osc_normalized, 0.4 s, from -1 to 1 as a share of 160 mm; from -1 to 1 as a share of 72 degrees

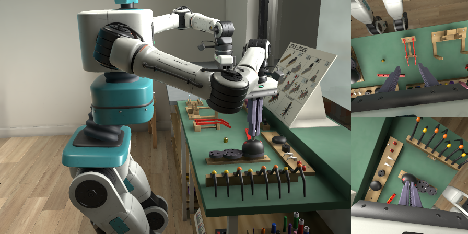R 455 -117 101, 0 0 -100, -94 -35 0, 4. L 410 192 138, 0 0 -100, -2 100 0, 64. Base. Camera 161 -1146 497, 4 95 -31, 100 -5 -2

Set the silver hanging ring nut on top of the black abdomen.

[0.001, 0.003, -0.001, 0.006, 0.002, -0.252, 0.46, 0.000, 0.000, 0.000, 0.000, 0.000, 0.000, 0.00, 0.000, 0.000, 0.000]
